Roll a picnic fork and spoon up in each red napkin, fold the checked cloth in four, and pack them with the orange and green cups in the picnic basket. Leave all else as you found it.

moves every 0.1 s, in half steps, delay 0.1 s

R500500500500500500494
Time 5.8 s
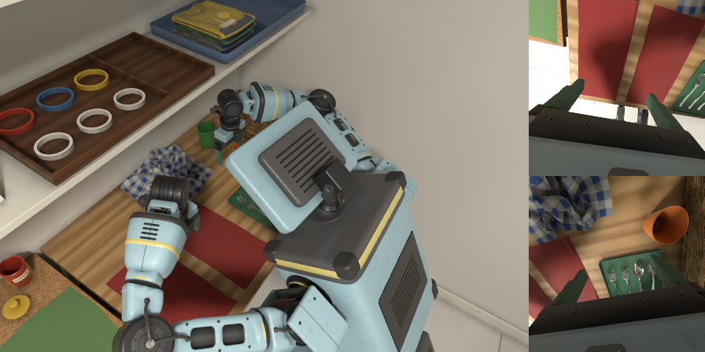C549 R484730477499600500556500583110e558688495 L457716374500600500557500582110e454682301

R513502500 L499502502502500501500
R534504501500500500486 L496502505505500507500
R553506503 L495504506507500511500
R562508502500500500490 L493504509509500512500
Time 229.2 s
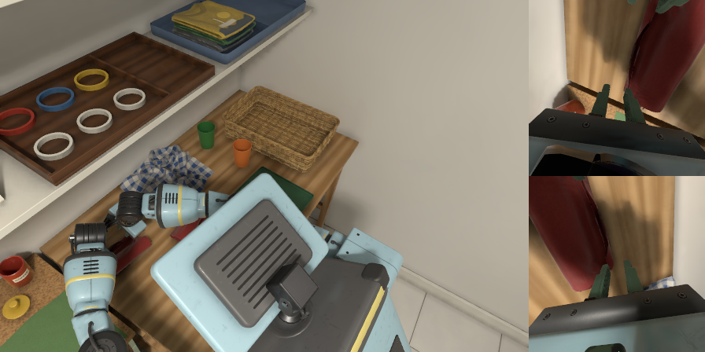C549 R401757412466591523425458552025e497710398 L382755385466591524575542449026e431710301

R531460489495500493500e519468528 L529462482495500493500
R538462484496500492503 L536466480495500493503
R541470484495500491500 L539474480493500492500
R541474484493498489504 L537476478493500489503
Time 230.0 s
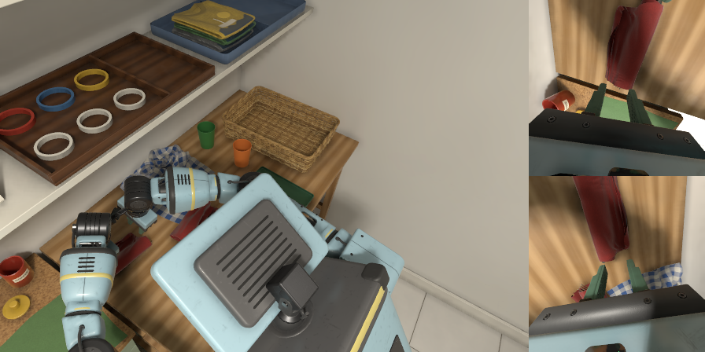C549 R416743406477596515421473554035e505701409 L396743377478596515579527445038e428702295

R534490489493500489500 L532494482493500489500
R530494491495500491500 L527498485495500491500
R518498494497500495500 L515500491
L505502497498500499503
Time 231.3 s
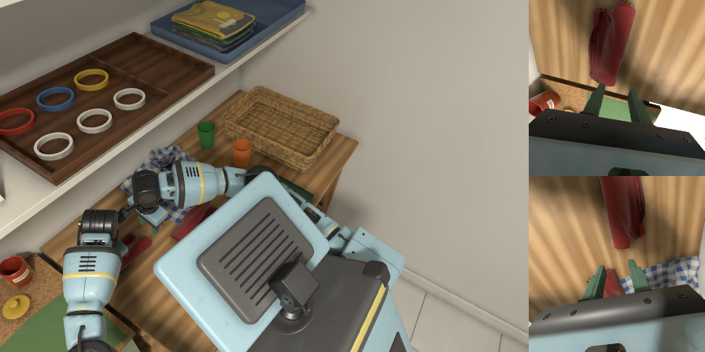C549 R426741405485598510419482556039e509700414 L405741375486598510581517444041e428701295

B502475499
B502471499
B502469500
B503467500
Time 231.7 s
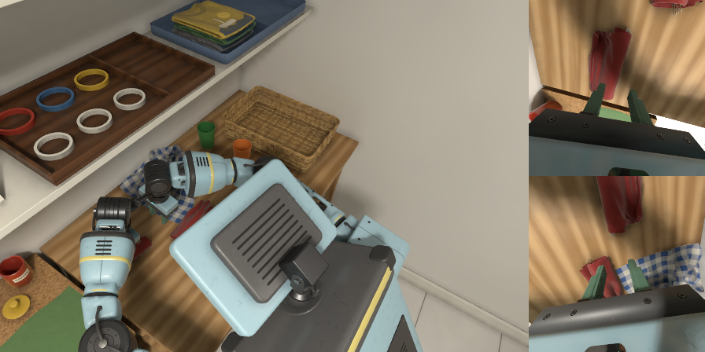C549 R432741416485598510419482556039e514700423 L411741385486598510581517444041e434701305

B503465499
B503464499
B503464499
L500500500 B503465499
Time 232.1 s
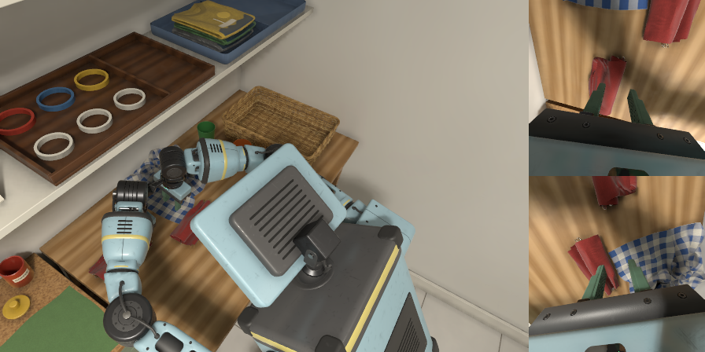C549 R440741430485598510419482556039e522700437 L419741399486598510581517444041e441701318

B502466499
B502469500
B502473500
B502476499
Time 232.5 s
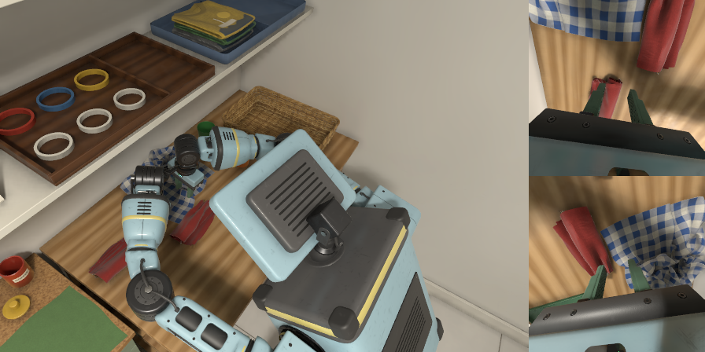C549 R448741443485598510419482556039e530700450 L427741412486598510581517444041e449701331

B502480499
B501485500
B501489500
hold
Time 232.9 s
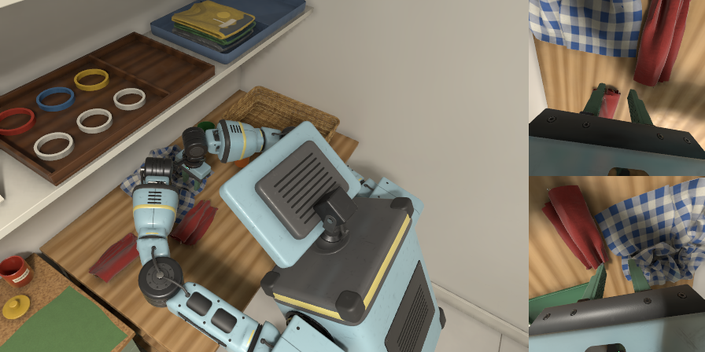C549 R452741450485598510419482556039e535700458 L431741419486598510581517444041e453701340

hold
hold
hold
hold
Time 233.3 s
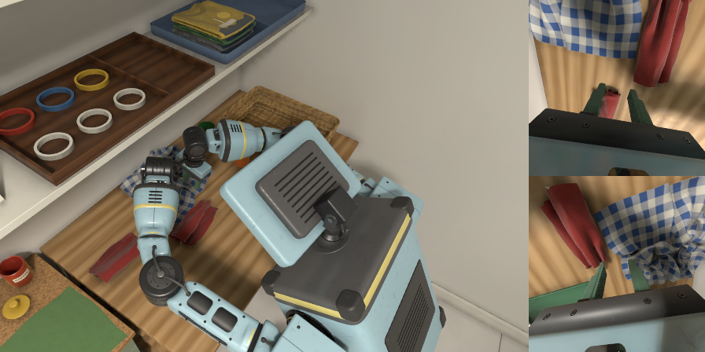C549 R452741450485598510419482556039e535700459 L431741420486598510581517444041e454701341

R503500500 L503500500
R509504492498500499500 L511504493498500499500
R520508485 L523508487500500497497
R526512480498500496500 L534512483498500496500
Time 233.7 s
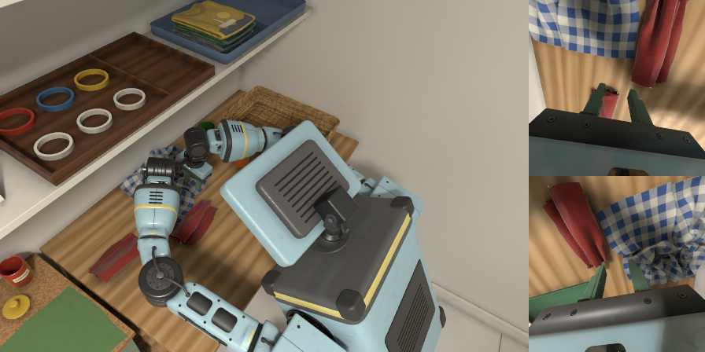C549 R454742449486599509419483556039e536700460 L433742419486599509581517444040e453701340

R530514478497500495497 L536514480
R533518475497500495500 L539518480497500495500
R533522475497498495500 L540522481497498495500
R531524473497498495500 L543526480497498495500
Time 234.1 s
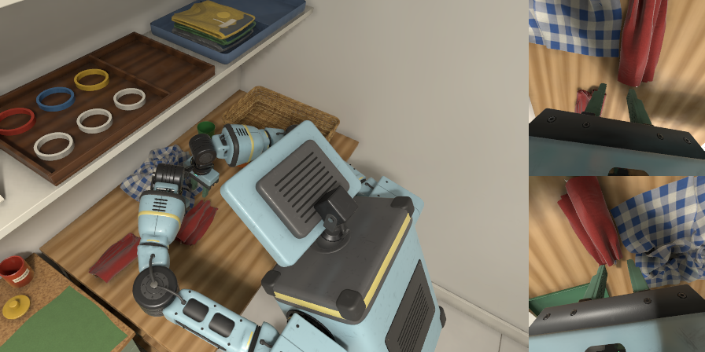C549 R460745444489599507419487556036e539702463 L441745415489599508581513444038e451704336

R531524473497500495497 L540526481497500495497
R530526475497500495500e508508509 L539528482495500493500e494510488
R526530477497500495500 L538530484495500493500
R523530477497500495500 L535528487497500495500
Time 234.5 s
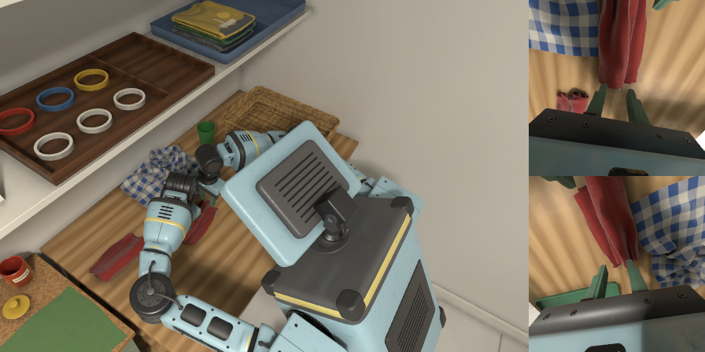C549 R467751438493600505418491556033e541705466 L450751411493600505582509444035e450707333

R522530479497500495496 L533530487497500495497
R518526484497500495500 L526528490497500495500
R514524488497500495500 L521524493498500496500
R508514493 L512514497
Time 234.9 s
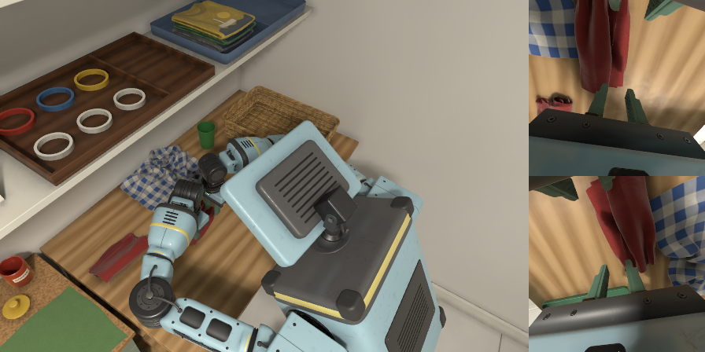C549 R471757434497600502418496557029e542708468 L456757408496600502582504444032e449710332

L504504498498500499500
hold
hold
R495508493 L499508502
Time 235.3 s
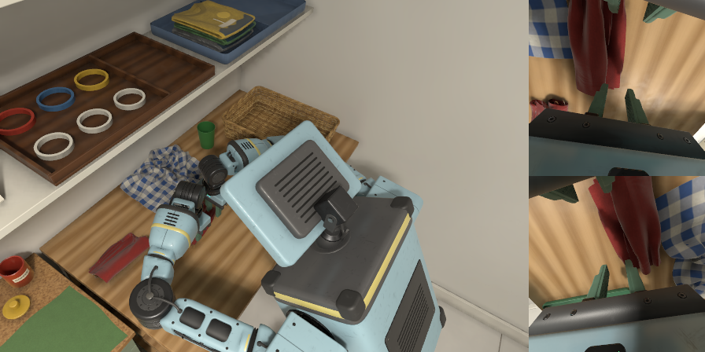C549 R472759434497600502418497557029e542709468 L457759408497600502583504444032e449711332

R491516488 L499516502
R490522487 L499524502
R490524490 L499524502
R495528493 L499526502
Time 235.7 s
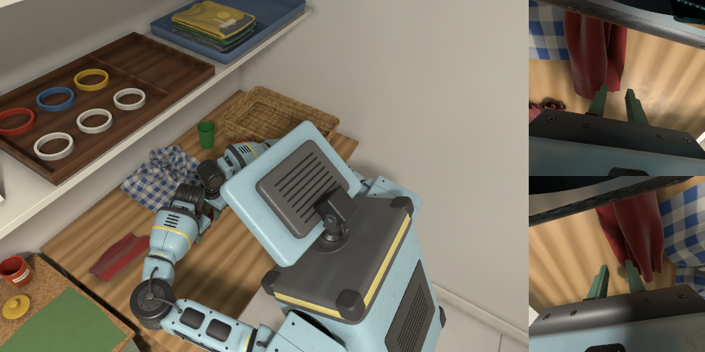C549 R470762431497600502418497556029e540711466 L457762408497600502583503444032e449713332

R498528496 L499528502
R501526498 L500528500
R500522500 L500522500
L500512500
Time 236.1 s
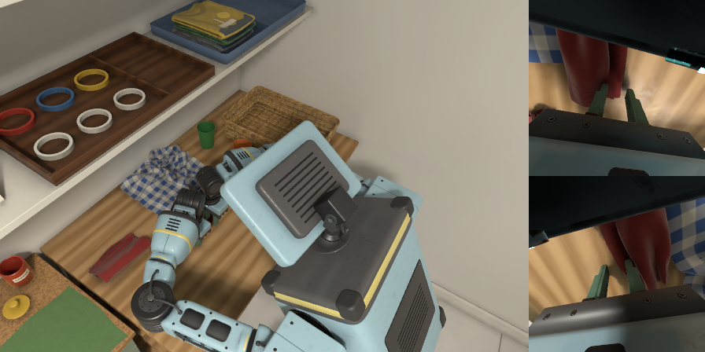C549 R470768431497600502418497556029e540714465 L457768408497600502583503444032e449716332

R500504500 L500504500
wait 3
R500502500 L500502500
R500504500 L500504500
R500506500 L500506500
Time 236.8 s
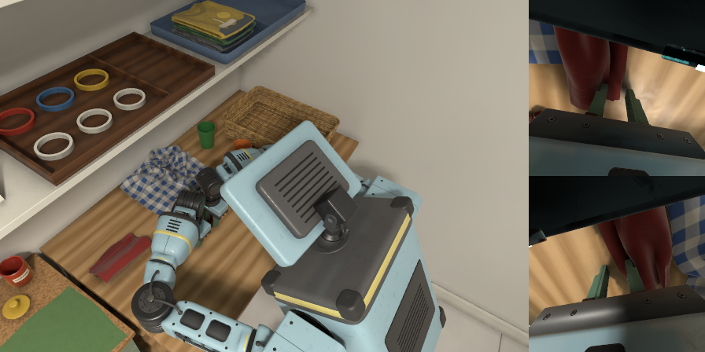C549 R470769431497600502418497556029e540715465 L457769408497600502583504444032e449717332

R499506502 L500506500
R499506502 L500508500500502500500
R500504500500500500496 L498508499500502500493
R499506502 L497506500
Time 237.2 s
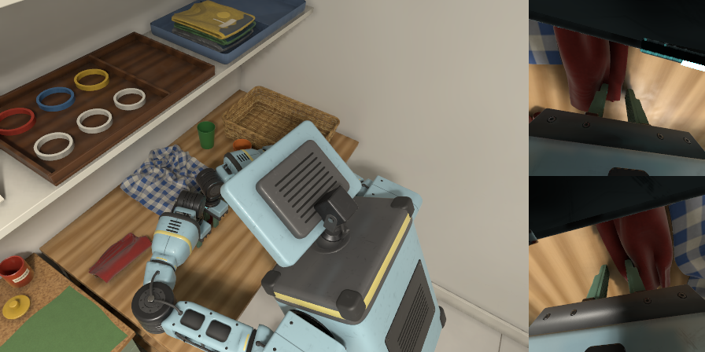C549 R470770431497600502418497556029e540716465 L457770409497600502582504443032e449718332

R495506503500500500493 L496506502500500497495
R495506503 L496506502
R496506502500500500495 L496506502498500499495
R495506503 L495506503
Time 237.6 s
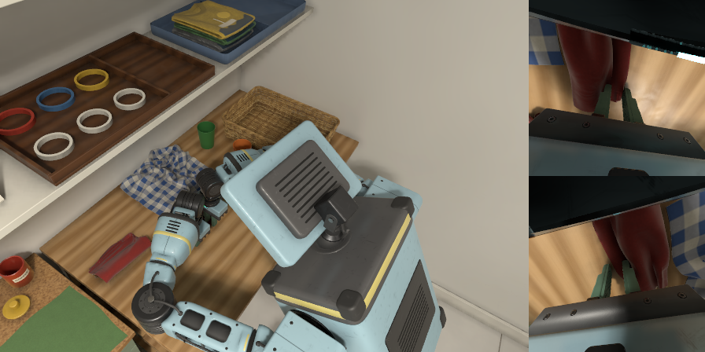C549 R469770431497600502418496556020e539716465 L456770409497600503582504443020e449718332

R495506503500500497495 L495508503498500499495
R495504503 L495506503
R496506505500500500497 L496506502500500500497
R496506505 L495506503
